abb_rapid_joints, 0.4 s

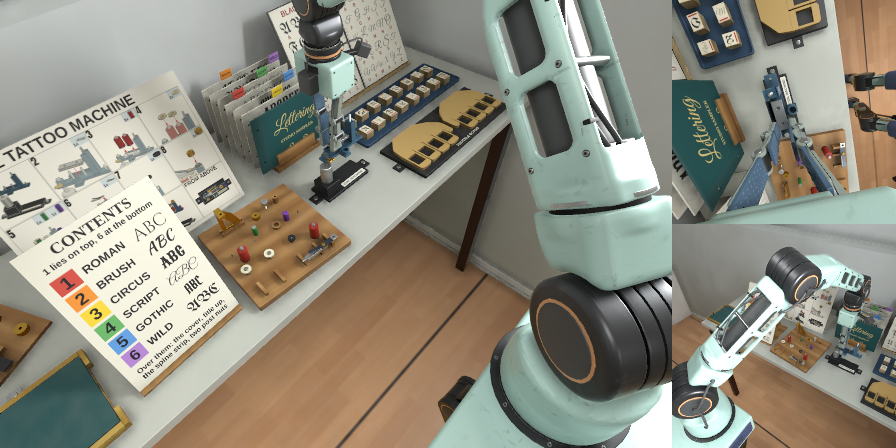R joints 32 45 21 77 -17 60 -97, 587 -196 140, 0 0 -100, -100 2 0, 16. Torso joints 400. Base. Camera 78 279 682, 48 -44 -76, -72 -69 -5
MoveAbsJ [32.0,45.3,20.6,77.5,-17.0,60.4,-97.3], vmax, fine, tool0;
g_MoveTo 16.3;
Set_torso [399.9];
Set_base [0.0,0.0,0.0];

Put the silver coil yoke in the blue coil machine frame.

MoveAbsJ [31.8,46.3,20.4,78.1,-17.4,58.8,-97.1], vmax, fine, tool0;
g_MoveTo 0.0;
Set_base [-0.1,0.0,0.0];
